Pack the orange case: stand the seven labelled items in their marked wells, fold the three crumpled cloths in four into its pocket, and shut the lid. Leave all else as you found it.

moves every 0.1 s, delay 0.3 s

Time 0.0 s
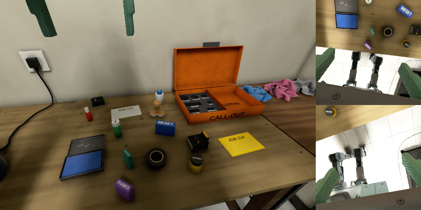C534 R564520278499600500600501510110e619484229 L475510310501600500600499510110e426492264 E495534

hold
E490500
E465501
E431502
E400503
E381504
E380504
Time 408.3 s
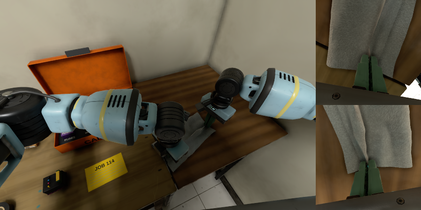C549 R552624329494600496439500579002e617563285 L511624299505600505563500423002e432560292 E494549

L500502500
L500503500
L500503500
L500503500
L500503500
L500503500
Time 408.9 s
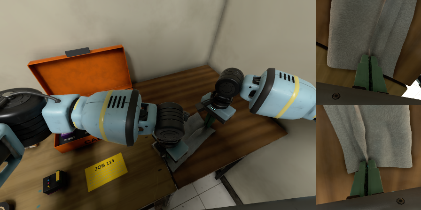C549 R552624329494600496439500579002e617563285 L511625299505600505563500423002e432560292 E494549

L500503500
L500503500
L500500500
hold
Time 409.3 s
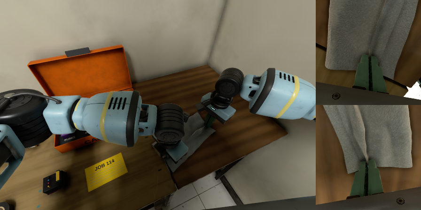C549 R552624329494600496439500579002e617563285 L511626299505600505563500423002e432561292 E494549

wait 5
R500501500
R500503500
R500503500
R500503500
R500503500
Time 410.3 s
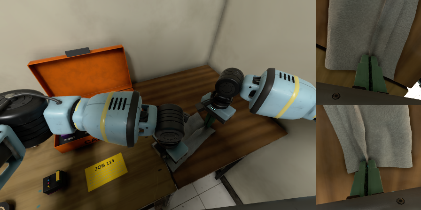C549 R552624329494600496439500579002e617563285 L511626299505600505563500423002e432561292 E494549

R500504500
R500500500 L500500500
hold
hold
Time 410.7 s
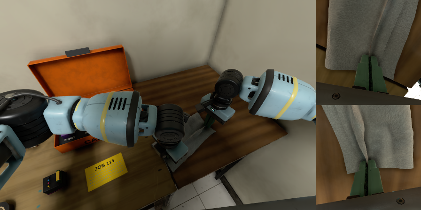C549 R552626329494600496439500579002e617564285 L511626299505600505563500423002e432561292 E494549

hold
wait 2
R500500500500500500510 L500500500500500500510
R502500498 L502500498
R503500497 L503500497500500500510
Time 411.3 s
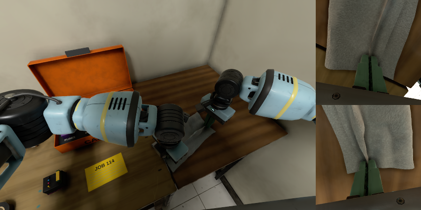C549 R552625329494600496439500579002e617564285 L511626299505600505563500423002e432561292 E494549

L502500497
R501500499500500500506 L501500498500500500506
R501500498 L501501499
R501501498500500500505 L502501498500500500506
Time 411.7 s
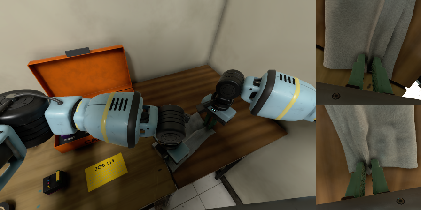C549 R552626329494600496439500579012e618564285 L512626298505600505563500423014e433561292 E494549

R502501498 L502501498
R502501498500500500506 L502500498500500500506
R502500498 L502500498
R501500498 L502500497
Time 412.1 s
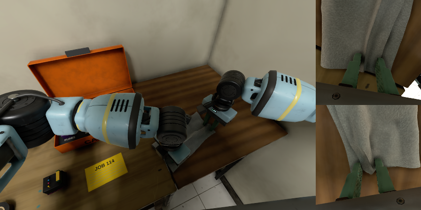C549 R553626328494600496439500579023e618564284 L512626297505600505563500423026e434561292 E494549

hold
hold
hold
R500496500 L500496500
